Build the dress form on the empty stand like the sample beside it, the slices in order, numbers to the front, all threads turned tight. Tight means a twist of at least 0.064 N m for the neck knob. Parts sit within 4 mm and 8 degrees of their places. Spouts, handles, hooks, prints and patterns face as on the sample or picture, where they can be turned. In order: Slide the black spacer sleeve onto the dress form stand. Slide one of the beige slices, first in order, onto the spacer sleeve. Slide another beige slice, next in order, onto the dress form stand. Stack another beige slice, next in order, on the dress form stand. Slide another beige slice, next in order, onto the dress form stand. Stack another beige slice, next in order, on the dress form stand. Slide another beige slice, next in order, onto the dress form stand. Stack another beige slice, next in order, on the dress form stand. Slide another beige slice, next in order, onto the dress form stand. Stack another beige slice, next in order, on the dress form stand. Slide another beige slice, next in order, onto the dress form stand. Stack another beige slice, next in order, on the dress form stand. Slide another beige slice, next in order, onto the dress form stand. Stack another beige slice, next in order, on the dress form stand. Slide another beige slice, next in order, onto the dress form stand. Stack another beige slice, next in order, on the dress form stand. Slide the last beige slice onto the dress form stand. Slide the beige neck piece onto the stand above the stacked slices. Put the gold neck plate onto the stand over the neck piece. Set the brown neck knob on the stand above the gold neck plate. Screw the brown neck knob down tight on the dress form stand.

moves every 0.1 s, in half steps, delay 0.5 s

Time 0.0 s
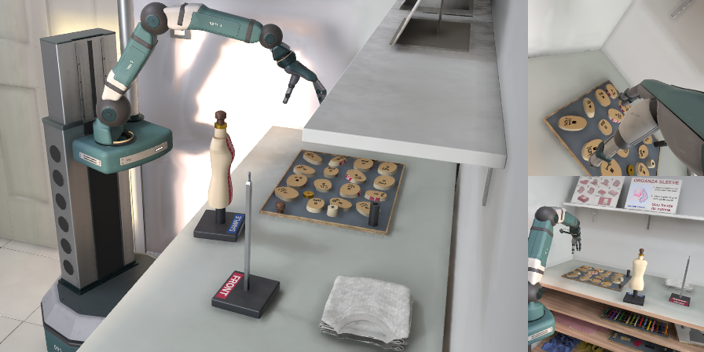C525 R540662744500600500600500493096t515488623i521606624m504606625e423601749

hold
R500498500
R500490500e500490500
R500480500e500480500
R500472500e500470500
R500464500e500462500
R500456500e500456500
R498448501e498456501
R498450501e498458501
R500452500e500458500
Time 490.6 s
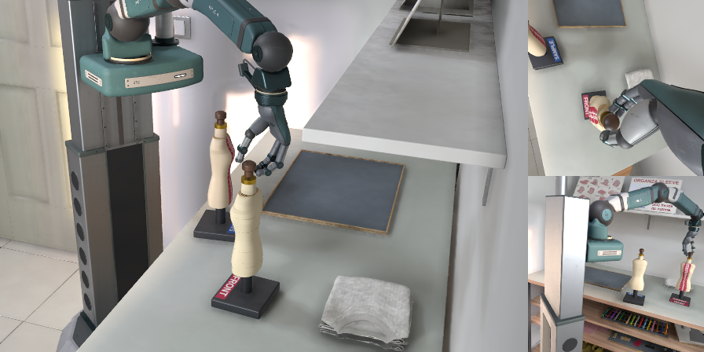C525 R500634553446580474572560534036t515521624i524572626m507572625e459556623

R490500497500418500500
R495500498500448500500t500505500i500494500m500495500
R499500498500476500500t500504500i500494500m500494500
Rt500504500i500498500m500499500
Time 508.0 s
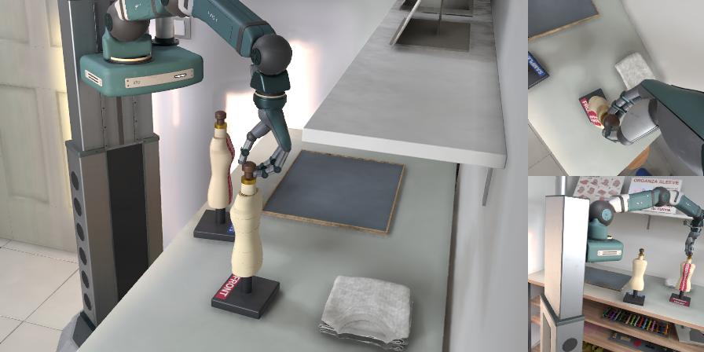C525 R501634552441580513578560483022t513529624i524565626m507567626e459563620

R488500496497616499500t506506499
R487500499497616499500
R488500502500616500500
R489500504500616500500
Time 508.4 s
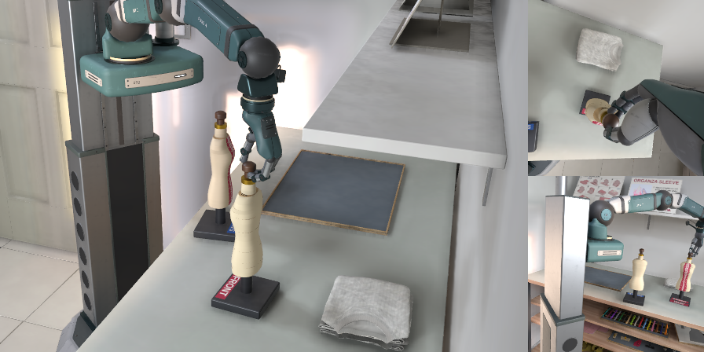C525 R500634551471579553538561430022t512529624i524565626m506566626e455565617

R489500506500616500500
R491500510500616500500t506507498m500497499
R493500511500616500500
R496500512500618500500
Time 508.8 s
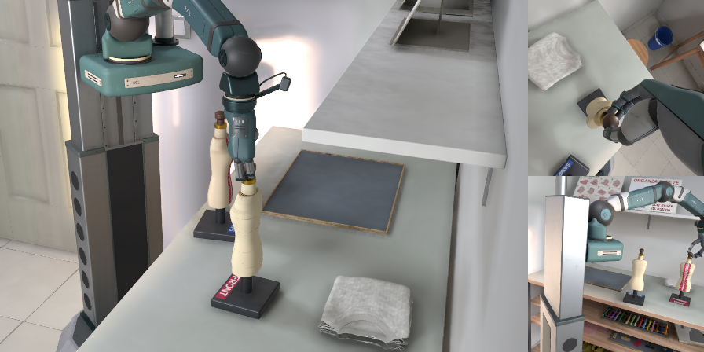C525 R499634551515580558481560422022t512528624i524565626m506566625e452556619

R499500513500612500500
R499500509500582500500
R500500506503550501500
R501500502503524501500
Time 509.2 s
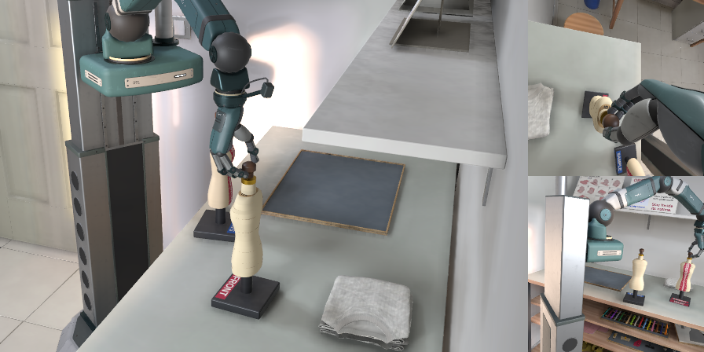C525 R499635551554580527429560464022t514528624i524565626m506566625e449546623

hold
R500500500500502500500
hold
hold
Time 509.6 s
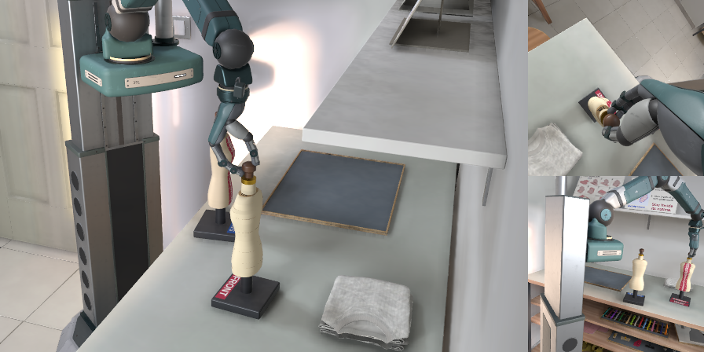C525 R499634552559580486422561517022t515529624i524565626m506567626e449540627

Rt504508499m500494499
R500500500500502500500t504512497i499494498m499492497
R501500502500510500500
R501500504500524500500i499493498
R502500506500548500500
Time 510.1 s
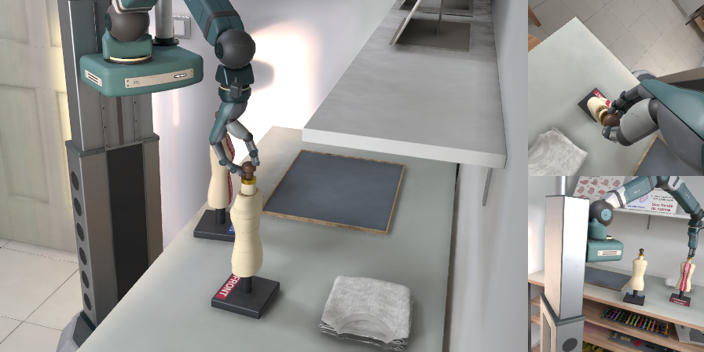C525 R499635552558580483423560523022t515529624i524565626m506567626e449540628

R503500507500566500500
R503500507500558500500
R504500505503536501500
R503498503503518501500
Rt507512497
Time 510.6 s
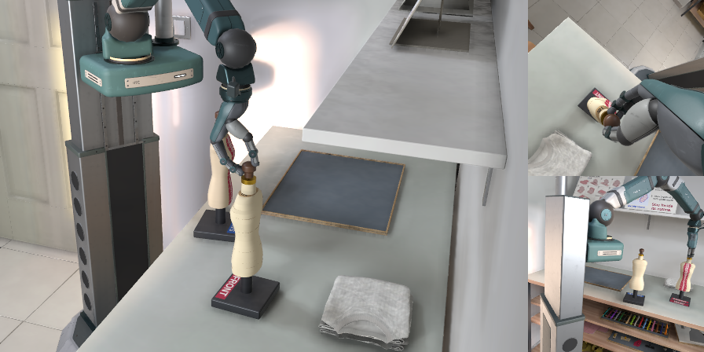C525 R499635552554580472429561536021t513529624i524564625m506567625e450540628

hold
R500500500
R500500500500498500500t506509498i499495499m500494498
R500500500500488500500t502503500i500498500m500498500
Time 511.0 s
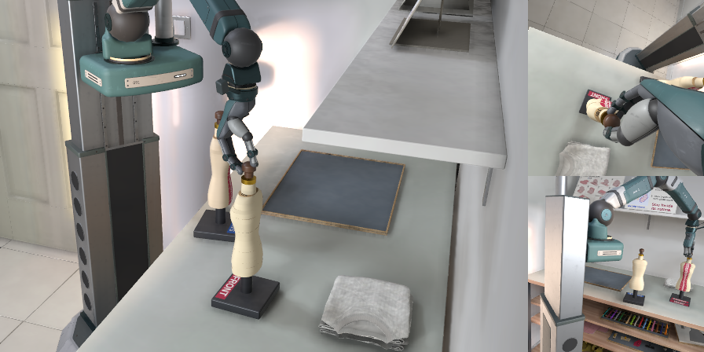C525 R499635552543580458443560556021t513529624i524564625m506567625e451540629

R499500498500472500500t500499500i500501500m500501500
R498500494500444500500t500497500i500503500m500503500
R497500491500418500500t499495500i500505500m500505500
R496500489500404500500t500493500i499507500m500506500
R498500488500402500500t501495500i499505499m500503499
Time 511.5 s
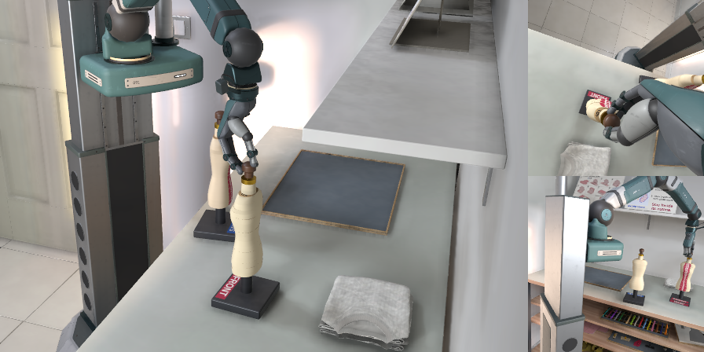C525 R499634552544580458442560555021t513529624i525565626m506567625e451540629

R502500489500402500500
R505500490500402500500m500499500
R505500490500402500500t501500500i500499500
R505500492500408500500t501505500i500496500m501496500
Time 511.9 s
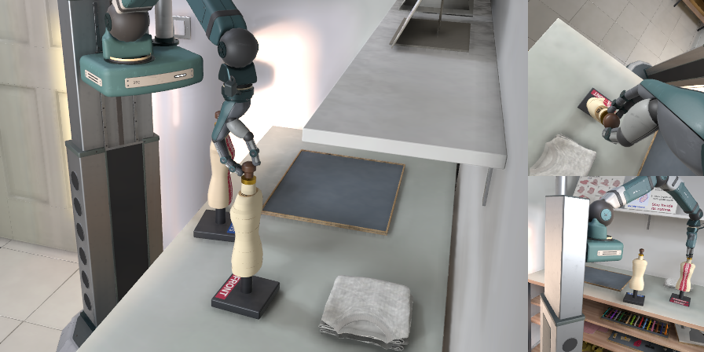C525 R499634552558580483423560523030t513525624i525569626m506571626e449541627

R504500494500430500500t501504500m501495500
R504500499499458498500t500504500i500496500m500495500
R502500499499480498500t500503500i500497500m500495500
Rt500503500i500497500m500495500
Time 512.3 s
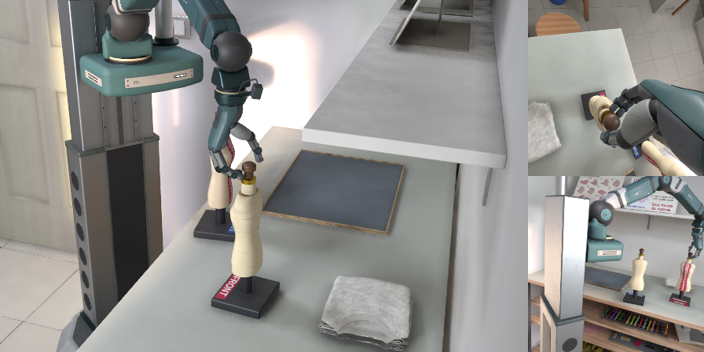C525 R499635551556580521425560473036t514522624i524573625m506573625e449545624

R500498500500500500500t500503500i500497500m500499500
Rt500498500i500497500
R501500502500502500500i500496500m500501499
R499500503500512500500t500503500i499500500m500496499
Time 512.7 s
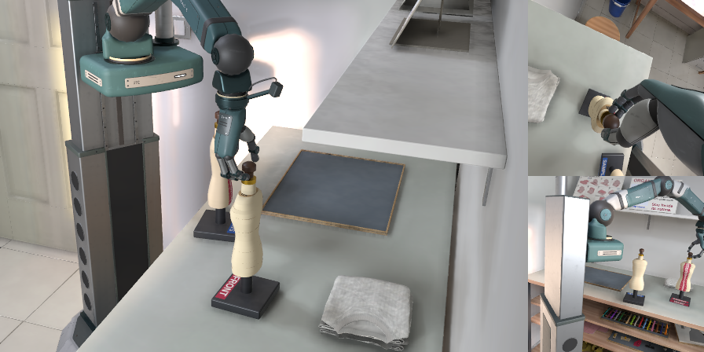C525 R499635551538580547449560438027t515526624i524568625m506567625e450550621

R497500503500526500500t501508499i499499500m500495499
R496498506500552500500i500499499
R495500508500574500500i500498499m500495499
R495500508500586500500i500497499
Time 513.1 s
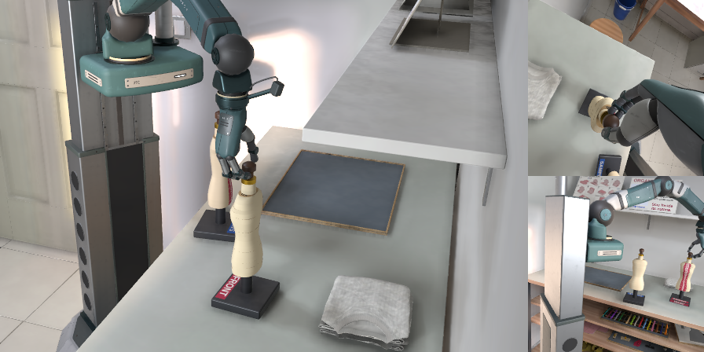C525 R499634551538580547450560438025t515526624i524566625m507567626e450550621

R495500510500588500500m499494498
R497500510500588500500
R499500509500586500500t504506499
R501500508500564500500
